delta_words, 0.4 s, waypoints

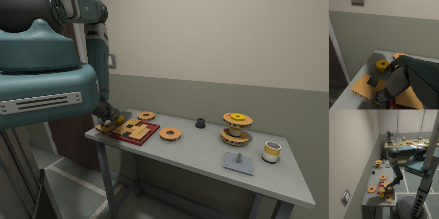R -303 380 745, -47 81 35, 56 -4 82, 46, tips 15 5 125, 15 88 125, 6 43 74. Base. Camera 439, 0 38 92, 100 1 0

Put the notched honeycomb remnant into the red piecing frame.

R left 39 down 13 near 2 tipaway 5 cw 2 tipleft 10 close 13t500509500i500490500m500500500 B500500500
